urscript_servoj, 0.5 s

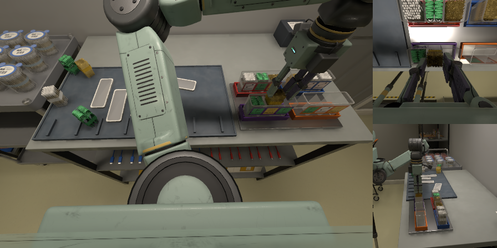R joints -20 114 67 114 59 99 -101, 502 -271 128, 0 0 -100, 0 -100 0, 38. Torso joints 570. Base. Head -1 60. Camera 223 -1 433, 50 -1 -87, -2 -100 0
servoj([-0.3501, 1.9863, 1.1680, 1.9868, 1.0257, 1.7361, -1.7713])
rq_move(174)
set_torso([0.570])
set_base([0.000, 0.000, 0.0000])
set_head([-0.0190, 1.0456])

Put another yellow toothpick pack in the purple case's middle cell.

servoj([-0.3554, 1.9651, 1.2013, 2.0250, 1.0551, 1.7002, -1.7803])
rq_move(179)
